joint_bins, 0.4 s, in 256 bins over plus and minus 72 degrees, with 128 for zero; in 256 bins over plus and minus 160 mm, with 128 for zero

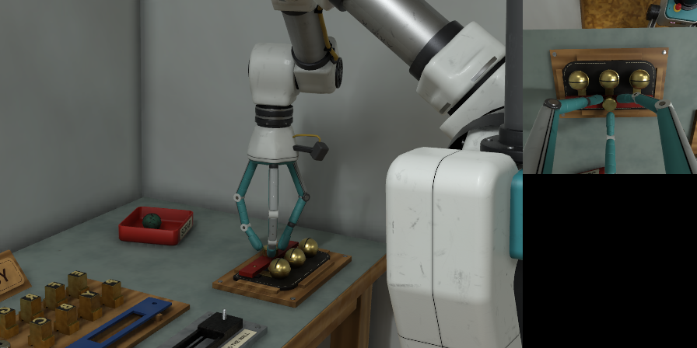R joints 135 -10 133 109 54 51 43, 538 -400 45, -1 0 -100, 39 92 0, 29, tips 0 -21 199, 18 10 200, -18 11 199. Torso joints 290. Base. Camera -209 690 534, 56 -79 -27, -81 -58 3

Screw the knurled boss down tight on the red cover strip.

134 136 136 126 114 121 49 44 128 127 128 128 128 128 127 128 128 128 128 128 128
